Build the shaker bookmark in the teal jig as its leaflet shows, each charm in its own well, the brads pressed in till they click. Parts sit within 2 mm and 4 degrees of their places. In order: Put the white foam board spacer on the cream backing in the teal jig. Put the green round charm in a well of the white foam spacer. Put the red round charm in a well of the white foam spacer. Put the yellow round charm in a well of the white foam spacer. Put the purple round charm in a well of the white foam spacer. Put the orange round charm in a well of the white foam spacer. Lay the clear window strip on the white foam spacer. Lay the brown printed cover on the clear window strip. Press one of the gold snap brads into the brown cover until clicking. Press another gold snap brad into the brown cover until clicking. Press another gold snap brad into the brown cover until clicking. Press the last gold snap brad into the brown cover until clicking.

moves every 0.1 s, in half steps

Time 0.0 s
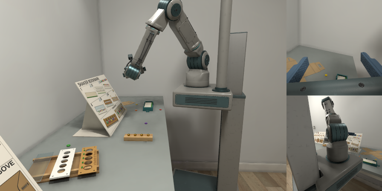C512 R487521542501507600596473501110e534443480

hold
B500500502
B500500506
B500500512
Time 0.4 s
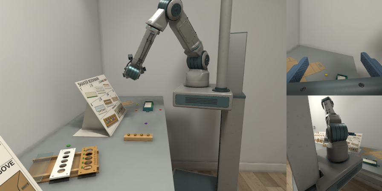C512 R487521541500507600596473502110e534443480

B500500519
B500500525
B500500530
B500500535
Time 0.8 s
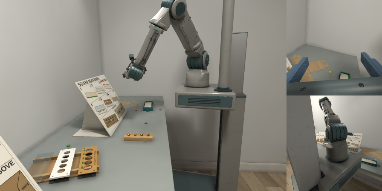C512 R486521532492507599596473510110e537443476

B500500540
R501500499 B500500545
B500500550
B500500555
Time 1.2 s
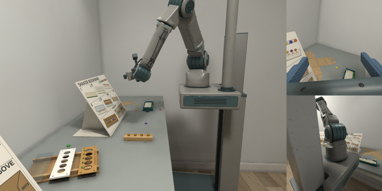C512 R487521516478507597593473523110e545443468

B500500560
R500500500 B500500564
B500500568
B500500571
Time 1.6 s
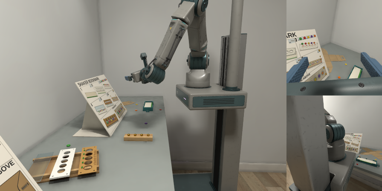C512 R491521494459507591587473541110e557443458

B500500574
R500500500 B500500577
B500500580
B500500582
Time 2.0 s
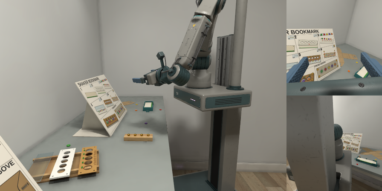C512 R501521469439507579575473560110e573443450

R500498500 B500500584
B500500586
B500500587
B500500587
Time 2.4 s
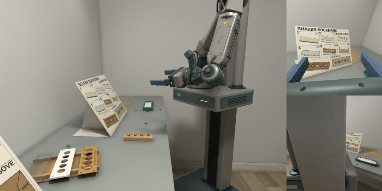C512 R519521446421507561557473577110e593443446

B500500586
B500500586
B500500586
B500500585
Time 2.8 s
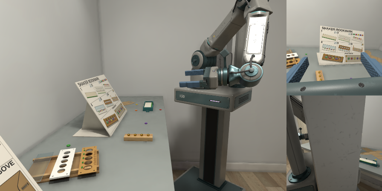C512 R542521428408507539536473589110e614443448

B500500583
B500500580
B500500578
B500500576
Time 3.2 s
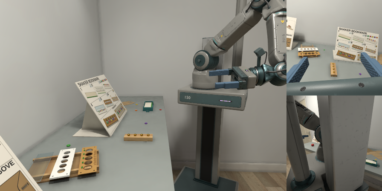C512 R567521417402507516513473595110e632443453

B500500573
B500500569
B500500564
B500500560
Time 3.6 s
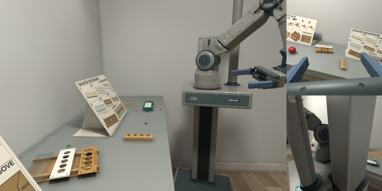C512 R590521413400507495494473596110e647443462

B500500556
B500500552
B500500547
B500500541
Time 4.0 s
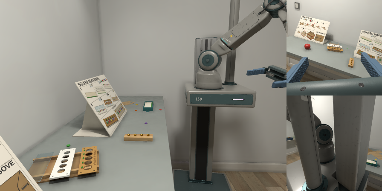C512 R607521413402507480479473594110e656443470

R497500500 B500500536
B500500531
B500500525
B500500519
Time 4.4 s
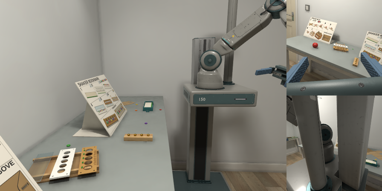C512 R617521414404507472471473592110e661443476

B500500513
R497500500 B500500508
B501500502
B507500496
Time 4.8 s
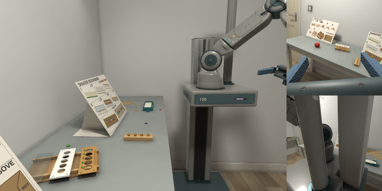C512 R618521414405507470469473591110e663443478

B516500489
B526500483
B535499478
B544499473
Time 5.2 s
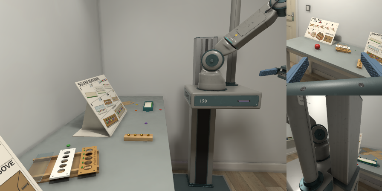C512 R611521401403507475474473593110e660443465

B551499470
B557498468
B562498464
B565498462
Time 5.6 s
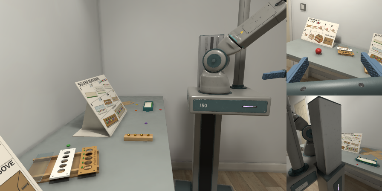C512 R596521375401507485483473595110e650443435

B567497461
R497500500 B569497460
B569497462
B566498464
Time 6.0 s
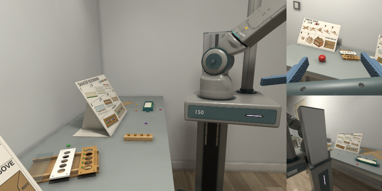C512 R573521347400507497495473596110e635443400

B563498464
B559498466
R500500500 B553498469
B546498474
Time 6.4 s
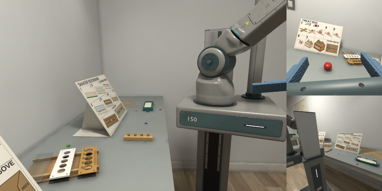C512 R552521325401507507505473596110e618443371

B538499480
B529499485
R503498503 B520499490
R503498503 B511499494
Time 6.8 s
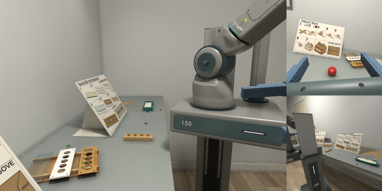C512 R542521316401507512509473596110e609443357

B503500496
B500500490
B499500479
B500500466
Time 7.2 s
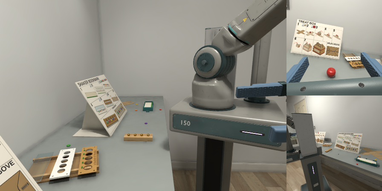C512 R540521317401507514511473596110e607443355

R497500500 B500500455
B500500447
R497500500 B500500441
B500500435
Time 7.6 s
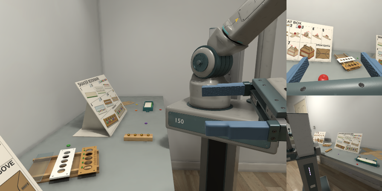C512 R521521324405507531528473592110e595443350

B500500429
R499500501 B500499424
B500499421
B500499420
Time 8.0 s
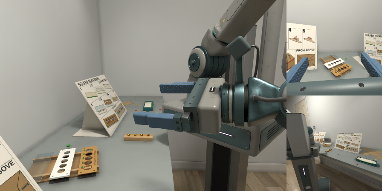C512 R499521338415507552548473583110e578443346

B500499420
B499499422
B499499425
B500499429
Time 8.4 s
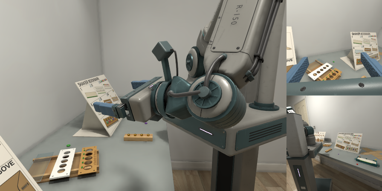C512 R482521355427507568564473572110e559443347

B500499435
B500499444
B499499453
B499499462
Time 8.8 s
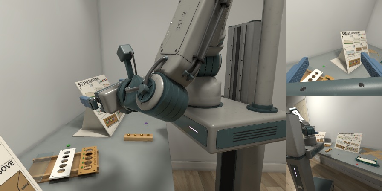C512 R471521371440507580576473559110e546443350

R501500499 B500499471
R501500499 B500499481
B500499492
hold
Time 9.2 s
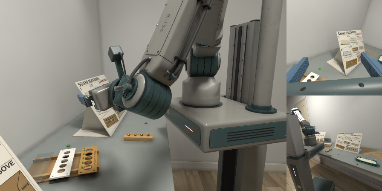C512 R468521377445507583579473554110e541443352

R501500499
hold
hold
hold
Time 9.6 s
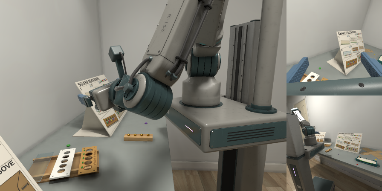C512 R468521377445507583579473554110e541443352

hold
R485516511489504498460 B500500500
R468534520477510495460
R457546526471512493460
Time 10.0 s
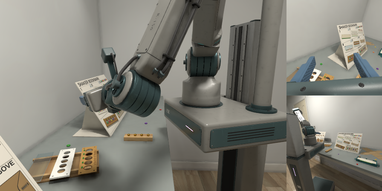C512 R464526380449517585581477553070e537443353

R454550526469512493488
R454550526466512493500
R456550527466514493500
R454550526466514493500
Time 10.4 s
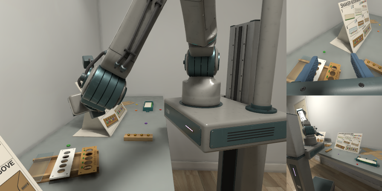C512 R454537385460540582586485549068e526443357

R453552525467512491500
R453550525466512490500
R456550524464514492500
R454550523466514493500
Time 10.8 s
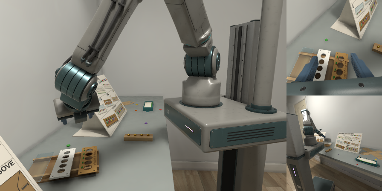C512 R444548391471562572590492543068e514443364

R454550523466512493500
R454550523466512493500
R454548523466514493500
R454548520466514493500
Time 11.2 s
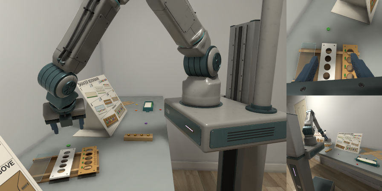C512 R435558395480578559593496536068e501445374

R454548520466512493500
R456548522466512493500
R457546520466514493500
R462536517470512494500
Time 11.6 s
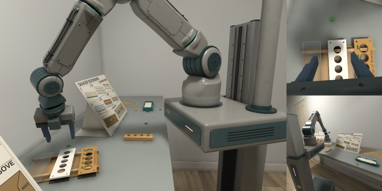C512 R424569400491592537597500526068e487448388

R472528512479508497500
R486514506489504498500
R494504500
R500500500
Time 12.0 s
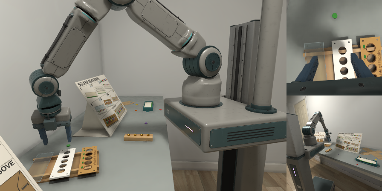C512 R421572401493595530597500523068e482451395

hold
hold
hold
R510514498
R518528498
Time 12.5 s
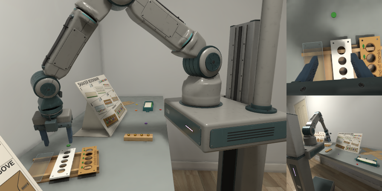C512 R423574401493595530597500523068e482451395

R524538498
R522540496500498500500
R520536496
R511530497
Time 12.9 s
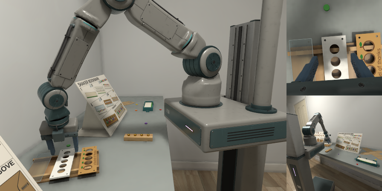C512 R427582400493595530597500524068e481455392

R504524498
R501520501
hold
R500502500
